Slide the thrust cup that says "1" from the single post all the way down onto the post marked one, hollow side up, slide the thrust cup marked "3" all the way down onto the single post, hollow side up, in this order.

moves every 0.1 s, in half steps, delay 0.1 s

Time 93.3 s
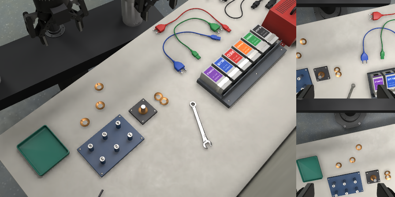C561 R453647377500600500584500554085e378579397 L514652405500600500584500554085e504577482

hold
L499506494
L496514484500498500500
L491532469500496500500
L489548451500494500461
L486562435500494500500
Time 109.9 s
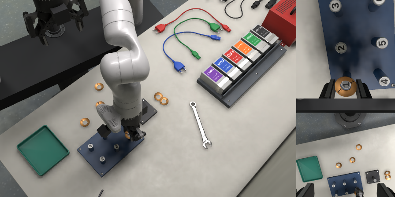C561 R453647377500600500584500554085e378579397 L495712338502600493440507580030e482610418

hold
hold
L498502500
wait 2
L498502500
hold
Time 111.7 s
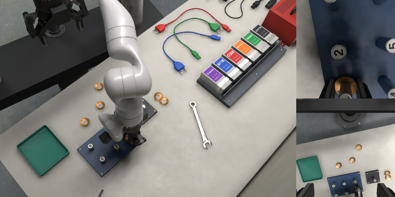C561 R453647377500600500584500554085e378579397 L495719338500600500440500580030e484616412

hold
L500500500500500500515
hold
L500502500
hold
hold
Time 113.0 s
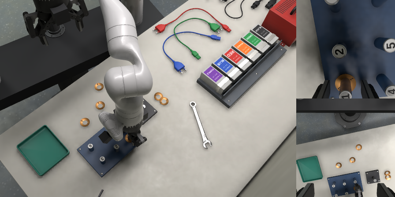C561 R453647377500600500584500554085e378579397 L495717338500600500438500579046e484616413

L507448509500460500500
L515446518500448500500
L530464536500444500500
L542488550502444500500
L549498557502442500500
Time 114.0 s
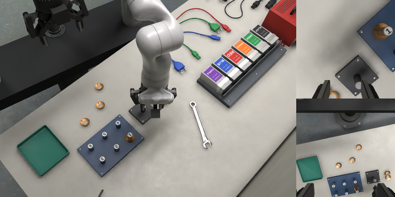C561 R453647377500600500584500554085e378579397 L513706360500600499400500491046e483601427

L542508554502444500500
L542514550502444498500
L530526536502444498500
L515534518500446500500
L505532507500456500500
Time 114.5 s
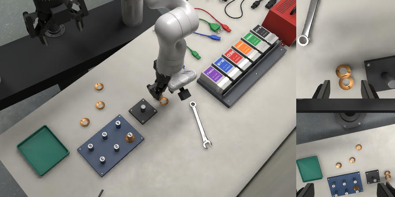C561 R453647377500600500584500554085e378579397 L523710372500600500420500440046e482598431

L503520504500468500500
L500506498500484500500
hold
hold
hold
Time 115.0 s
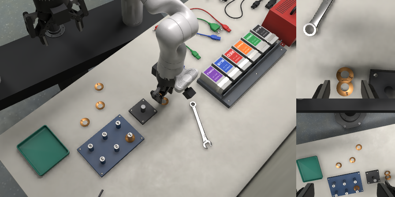C561 R453647377500600500584500554085e378579397 L523714373500600500433500426046e480600429

L500508500
L500516502
L501528504e492512487
L500534502e492514485
L498530500e496510488
L500518500e501506494
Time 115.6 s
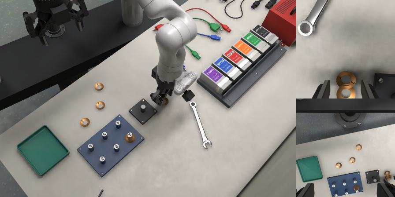C561 R453647377500600500584500554085e378579397 L523719373500600500433500426046e479602426

L502508500
hold
L500500500
L500500500500500500474
hold
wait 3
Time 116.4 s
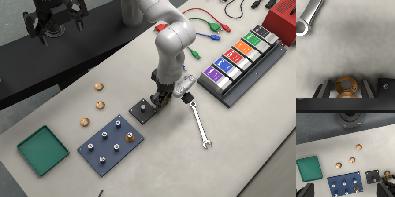C561 R453647377500600500584500554085e378579397 L524722373500600500433500426046e479603425

hold
L498500498
hold
hold
hold
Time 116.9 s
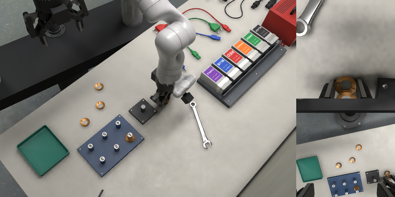C561 R453647377500600500584500554085e378579397 L523722373500600500433500426031e479603425

L502498500
L504494497
L505488495
L505486495
L504492497
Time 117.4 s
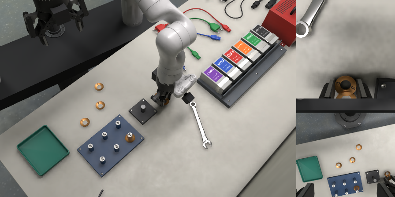C561 R453647377500600500584500554085e378579397 L524720373500600500433500426031e480603426

hold
L500500500
hold
hold
hold
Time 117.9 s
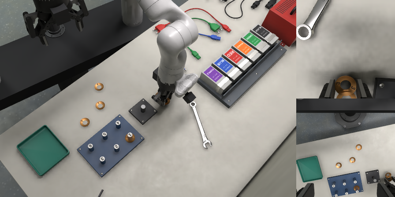C561 R453647377500600500584500554085e378579397 L524719372500600500433500426031e480603426

hold
R508508501495498497500 L500500500502500502500
R521520503489494492500 L500500500505500503500
R540538508484490486500 L500502500505500507500
R554552508479488481500 L500502500507500509500
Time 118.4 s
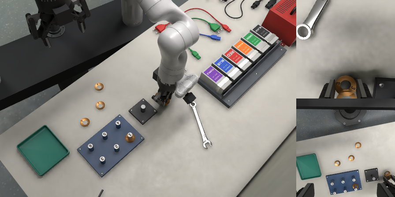C561 R455649377503600496583500555085e376579398 L524719372499600502433500426031e481603425

R564562511477488479500 L502502500509500509500
R569564512475488479500 L500502500509500509500
R573568513477488479500 L502502500507500509500
R572568511477488479461 L502502500507500509500
R572570511475486479500 L500504498507500509500
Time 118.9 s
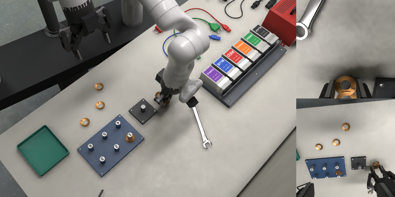C561 R472666380521595478577498564085e377579401 L525720372491599509433500426031e486607420

R573572515475486479500 L500502498505500505500
R573570513477486479500e545512530 L500502500503500504500
R573570513477486479500e552516551 L500500500
R572570511481488481500e563524557
R570574510486490486500
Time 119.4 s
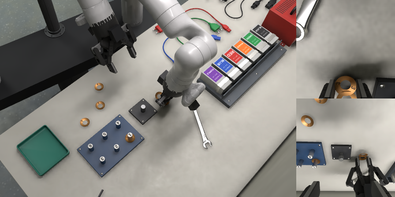C561 R492685382541583462568499573066e389582408 L525720372486598513433500426031e490610417

R569574500491494491500
R568580494495498495500
R562576485
R553572478
R539554476
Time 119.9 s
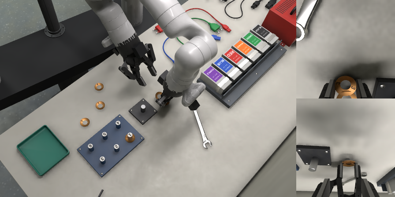C561 R510705383548577458565500576046e411594417 L525720372486598513433500426031e490610417

R524534482
R513516492
hold
hold
hold
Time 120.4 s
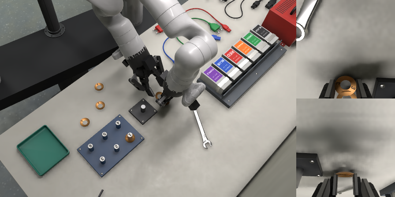C561 R517714379549577458565500576046e419600418 L525720372486598513433500426031e490610417

R503506495
R507512493
R508518489
R511516490
R509514493
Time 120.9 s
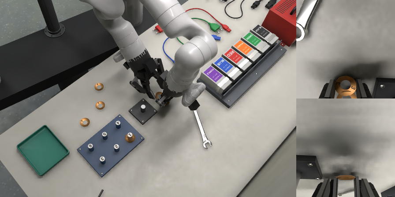C561 R518716378549577458565500576046e421601417 L525720372486598513433500426031e490610417

R505510495
R504502497
R502502500
hold
R500500502500500500474
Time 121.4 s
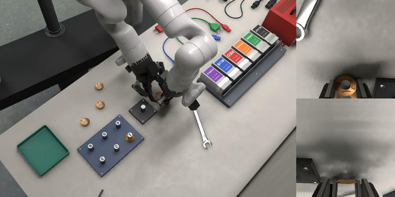C561 R519718376549577458565500576046e423603417 L525720372486598513433500426031e490610417

hold
hold
hold
hold
hold
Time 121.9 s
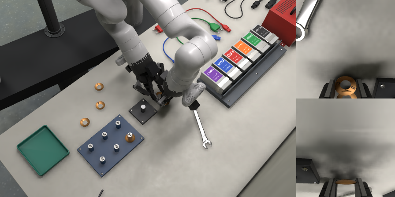C561 R519718376549577458565500576031e423603417 L525720372486598513433500426031e490610417

hold
hold
hold
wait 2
R498502502 L502500498
hold
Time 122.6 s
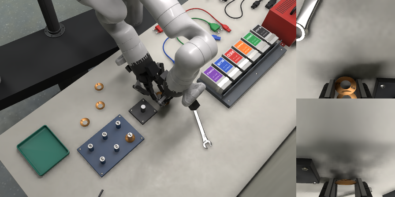C561 R519718377549576458565500576031e423603417 L525720372486598513433500426031e490610417

R497502505 L503498495
R495502507 L507496495
R493504509 L507496493
L509498493
R502500502 L500502502
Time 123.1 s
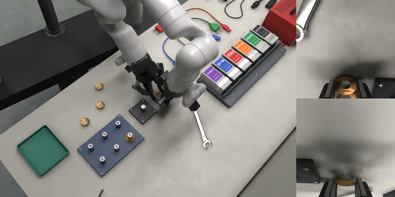C561 R519718376549576457566500575031e423603418 L525720372485598514433500426031e490611417

hold
L498498500500500500500
R500498498
hold
hold
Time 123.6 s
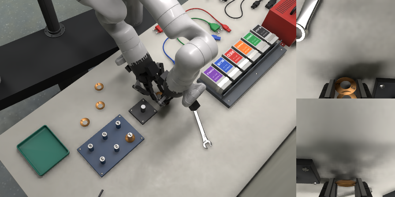C561 R519718377549577458565500576031e423603417 L525720372486598513433500426031e490610417

R502500500 L500502500498500500500
R500500502 L502502500
R500500502500498500500 L502500498
R498498502 L504500497500498500500
R497500505
L506500497
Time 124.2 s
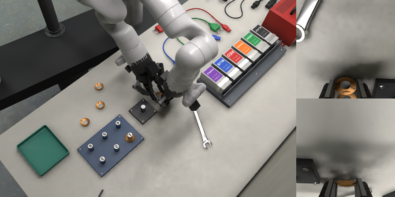C561 R519718376549577458565500576031e423603417 L525720372485598513433500426031e490610417

R497500507 L505500495498500498500
hold
R497500507 L504500497
L502500500
R498500498 L502500500
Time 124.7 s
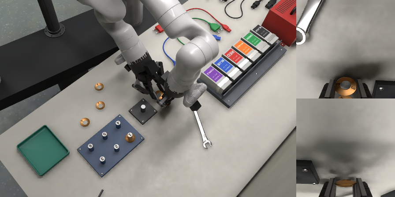C561 R518718378549577458565500576031e423603418 L526720371486598512433500426031e490610417

R498500500
hold
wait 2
R500508500
R500514500
R500514500
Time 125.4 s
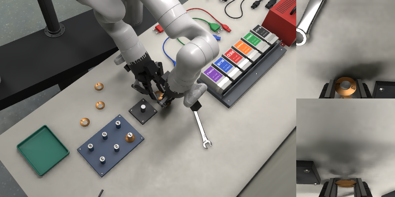C561 R518719377549577458565500576031e423603418 L526720371486598512433500426031e490610417

R500508500
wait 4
R500502500500500500515
hold
hold
hold
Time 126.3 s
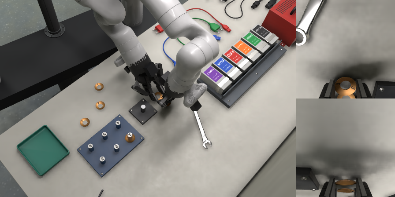C561 R518721378549576458565500576031e424604419 L526720371486598512433500426031e490610417

hold
hold
hold
hold
hold
hold
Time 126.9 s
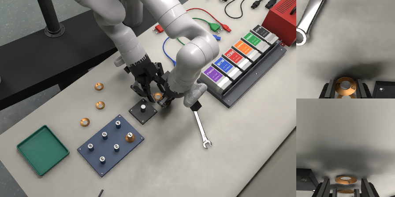C561 R518721378549577459565500576046e424604419 L526720371486598512433500426031e490610417

hold
R494492503500502502500 L500496500
R485480510503502504500 L500492500
R477460522505502503500 L500484500498500498500
R466448529507504505500 L500478500
R457436537507504507500 L500468500496500499500
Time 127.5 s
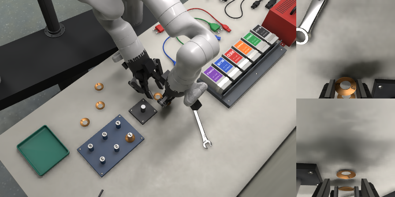C561 R515717380547578459566500576046e420600417 L526718371486598511433499426031e490609418

R448430534505504507500 L500462498
R438430531505506507500 L491454495498500498500
R431434526507506507500 L476456491498500498500
R423440515507504507500 L459468484497500496500
R418446506507504507500 L448484479498500498500
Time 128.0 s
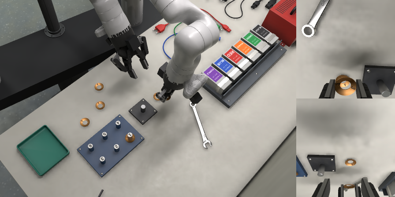C561 R500698388541583462569499573046e402588412 L523708370488599508433498425031e488604423

R413454499507504507500 L442496478498502498500
R412458495507504507500 L448500479e464502503
R410460491505506507500 L453504481498500498500
R409462489505506507500 L463510483498500498500
R416466490507504509500 L474514490496500499500
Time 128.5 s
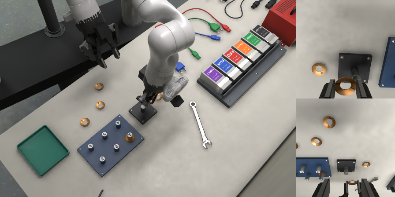C561 R476685388535587465571499570046e379579407 L510706364490599506433498426031e480604424

R428472491507504509500 L485520494
R449480495505504507500 L494520499
R467488497 L498518498
R486494498503502504500 L500512500
L500504500
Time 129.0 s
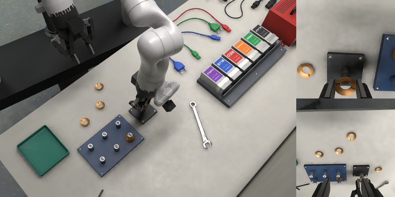C561 R459678386530590468573500568046e363576405 L506710362491599505433497426031e477605424

hold
hold
R500500500
L502502500
L502506500
L500508500
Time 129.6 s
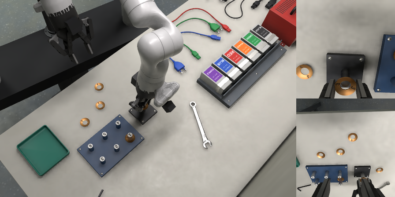C561 R459678386528591469574500568046e363576405 L506711362491599504433497426031e477605424

L500508500
hold
L500504500
hold
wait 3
L500504500
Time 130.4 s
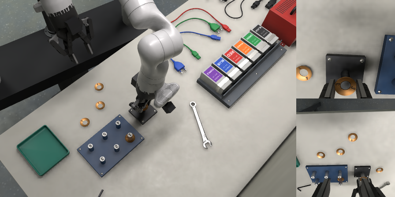C561 R459678386528591469574500568046e363576405 L506712362490599504433497426031e477605423

L500506500
hold
hold
hold
L500510500
L500518500
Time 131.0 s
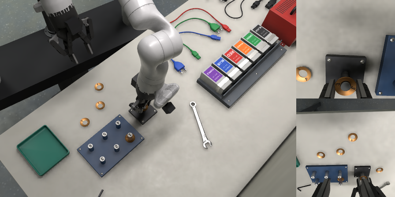C561 R459678386528591469574500568046e363576405 L506713362491599504433497426031e477606423

L500524500
L500522500
L500520500
L500514500
hold
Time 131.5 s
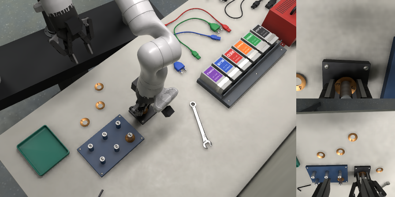C561 R459678386528591469574500568046e363576405 L506719362491599504433497426031e477608421

hold
L500500500
hold
hold
hold
L500500500500500500515
L500502500
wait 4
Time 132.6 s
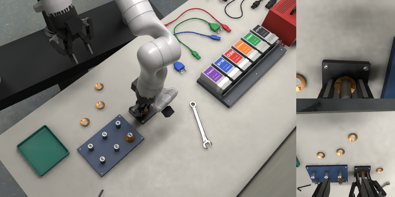C561 R459678386528591469574500568046e363576405 L506719362491599504433497426040e477608421

hold
hold
L500488500
L500474500
L500452500
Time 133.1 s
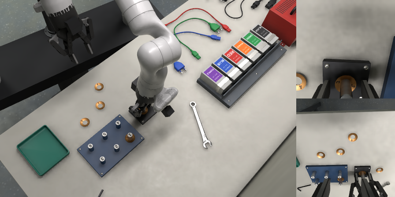C561 R459678386528591469574500568046e363576405 L506717362491599504433497426046e477607421

L498434502
L492418511
L487414520
L482422529
L481436533e488470544
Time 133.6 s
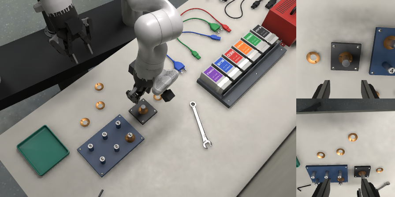C561 R459678386528591469574500568046e363576405 L503698366491599504433497426046e478600430

L482458529
L487478518
L495492509
L498498502
hold
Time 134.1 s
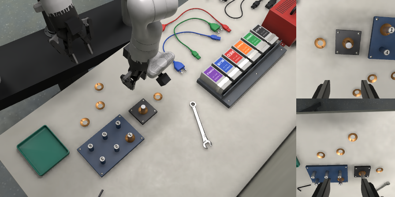C561 R459678386528591469574500568046e363576405 L500689371491599504433497426046e476594438

hold
hold
hold
hold
hold
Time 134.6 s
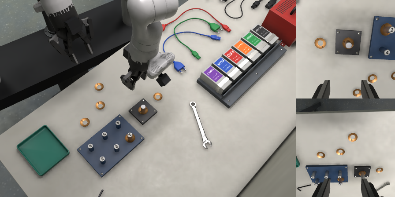C561 R459678386528591469574500568046e363576405 L500689371491599504433497426046e476594438

hold
